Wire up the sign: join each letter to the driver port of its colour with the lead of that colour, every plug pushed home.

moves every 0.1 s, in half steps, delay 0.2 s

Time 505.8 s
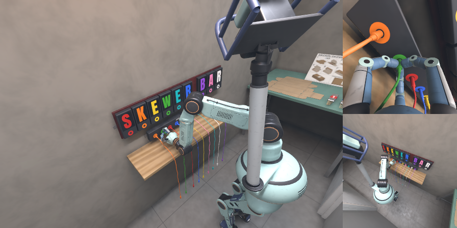C534 R463699481438503579567450555006t500488631i509505632m490506631e519611433

hold
hold
hold
hold
hold
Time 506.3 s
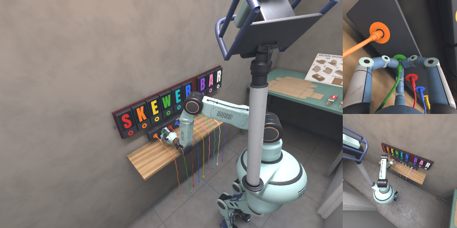C534 R463699481438503579567450555006t500488631i509505632m490506631e519611433

hold
hold
hold
hold
hold
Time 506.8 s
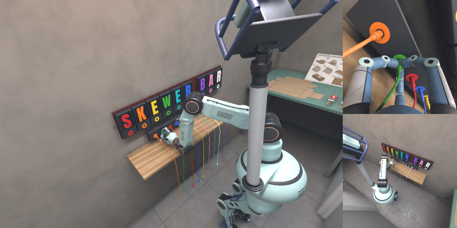C534 R463699481438503579567450555006t500488631i509505632m490506631e519611433

Rt500512491i483490485m517490486
Rt500499500i499500500m501500500
Rt500498500i502501500m499501500
Rt500496500i504502500m496502500
Rt500490500i510506500m491505500
